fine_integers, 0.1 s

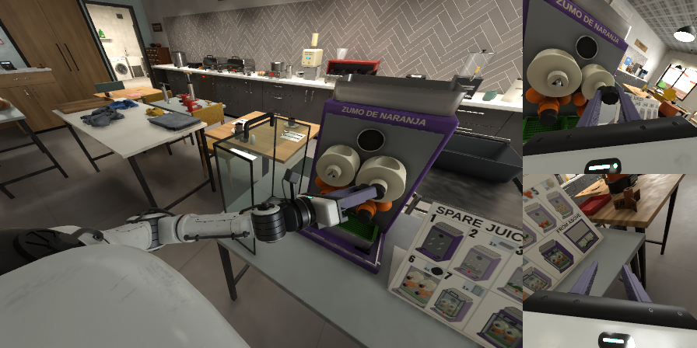R 404 -373 70, 69 -49 -53, -72 -55 -43, 56. L 559 82 318, 90 -44 -4, -35 -75 56, 39. Base. Head 40 36. Camera 137 56 621, 62 52 -59, 64 -77 0
40382,-37341,6977,22750,-14696,15013,5643,55906,8218,31785,18593,1294,15502,3863,0,0,0,6982,6290

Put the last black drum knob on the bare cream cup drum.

40382,-37343,6971,22745,-14698,15014,5643,56500,11082,31553,17668,4166,14648,2880,-23,1,-1,6975,6290
